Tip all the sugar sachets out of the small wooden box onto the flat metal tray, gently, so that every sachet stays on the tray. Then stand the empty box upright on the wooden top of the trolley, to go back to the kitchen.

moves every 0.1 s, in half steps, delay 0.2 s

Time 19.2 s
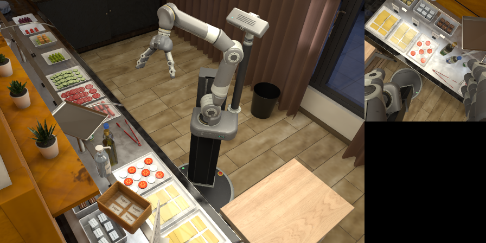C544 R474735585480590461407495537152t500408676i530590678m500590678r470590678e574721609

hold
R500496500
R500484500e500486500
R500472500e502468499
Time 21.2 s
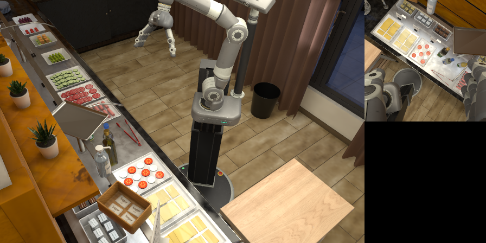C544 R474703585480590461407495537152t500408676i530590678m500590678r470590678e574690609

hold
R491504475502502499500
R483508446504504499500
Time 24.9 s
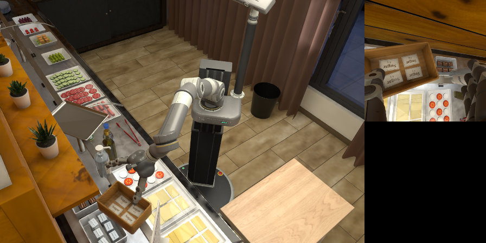C544 R450771437440579490446468578152t500408676i530590678m500590678r470590678e519728538

R502526499503504503500
R507552502506506506500
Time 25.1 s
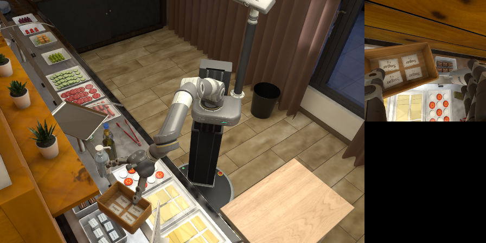C544 R450771437440579490446469578152t500408676i530590678m500590678r470590678e519728538

R518566502506508506500
R528560507506510506500
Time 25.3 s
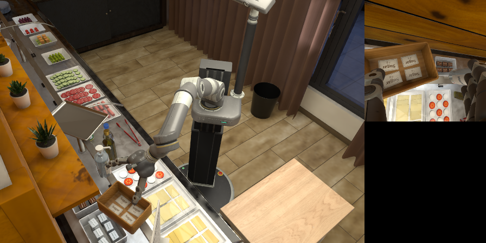C544 R450775438438578493448467579152t500408676i530590678m500590678r470590678e519729537

R540540522506510504500
R548516534505510502500
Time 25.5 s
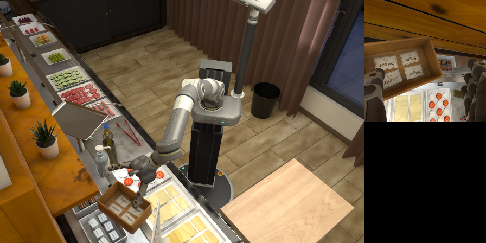C544 R452782438436577496452464580152t500408676i530590678m500590678r470590678e521729536

R537500553504508501500e507458533
R525498565504506499500
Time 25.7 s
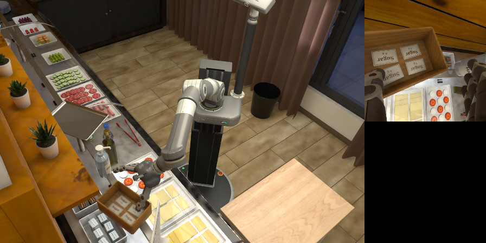C544 R457786441435576500455461580152t500408676i530590678m500590678r470590678e523726538

R515498569503508497500
R517500568503508497500
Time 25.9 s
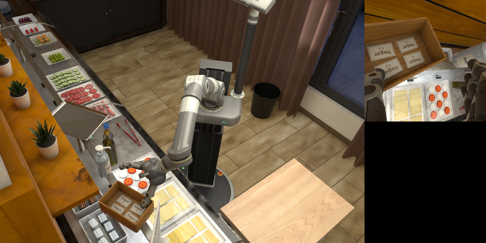C544 R461786447435576503458460581152t500407676i530590678m500590678r470590678e523720543

R521502567503508497500
R521500567502508495500
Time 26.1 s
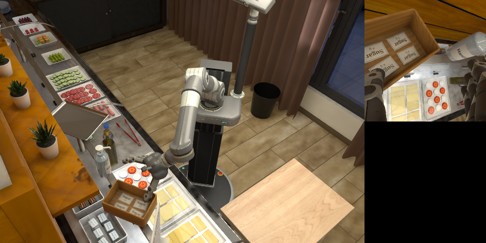C544 R462785455435576506460460582152t500407676i530590678m500590678r470590678e524715548

R514496565501508496500
R510488558498510494500
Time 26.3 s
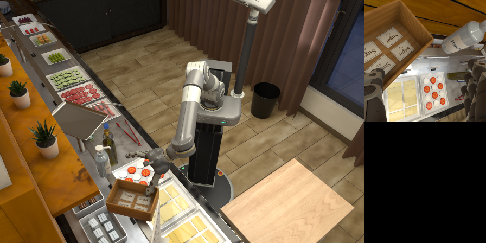C544 R465786462436577508462460583152t500407676i530590678m500590678r470590678e526710553

R501462534494514494500e499480532
R493440505487514494500
